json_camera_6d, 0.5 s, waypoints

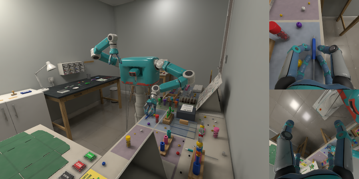R -183 -250 1176, 5 95 30, 85 12 -52, 126, tips 0 -73 123, 72 0 123, 0 72 123, -72 0 123. L 106 190 981, -34 87 -36, -88 -43 -19, 29, tips 0 21 123, 21 0 123, 0 -22 123, -21 0 123. Base. Camera 496, -5 -95 -29
{"right": {"position": [-0.183, -0.250, 1.176], "rotation": [0.528, -0.274, 0.804, 0.848, 0.118, -0.516], "gripper": 0.126, "thumb": [0.000, -0.073, 0.123], "index": [0.072, 0.000, 0.123], "middle": [0.000, 0.072, 0.123], "ring": [-0.072, 0.000, 0.123]}, "left": {"position": [0.106, 0.190, 0.981], "rotation": [0.316, -0.258, -0.913, -0.884, -0.428, -0.185], "gripper": 0.029, "thumb": [0.000, 0.021, 0.123], "index": [0.021, 0.000, 0.123], "middle": [0.000, -0.022, 0.123], "ring": [-0.021, 0.000, 0.123]}, "base": [0.000, 0.000, 0.000]}

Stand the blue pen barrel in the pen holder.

{"right": {"position": [-0.183, -0.250, 1.176], "rotation": [0.528, -0.274, 0.804, 0.848, 0.118, -0.517], "gripper": 0.126, "thumb": [0.000, -0.073, 0.123], "index": [0.072, 0.000, 0.123], "middle": [0.000, 0.072, 0.123], "ring": [-0.072, 0.000, 0.123]}, "left": {"position": [0.107, 0.191, 0.981], "rotation": [0.316, -0.258, -0.913, -0.885, -0.428, -0.186], "gripper": 0.021, "thumb": [0.000, 0.017, 0.123], "index": [0.017, 0.000, 0.123], "middle": [0.000, -0.017, 0.123], "ring": [-0.017, 0.000, 0.123]}, "base": [0.000, 0.000, 0.000]}
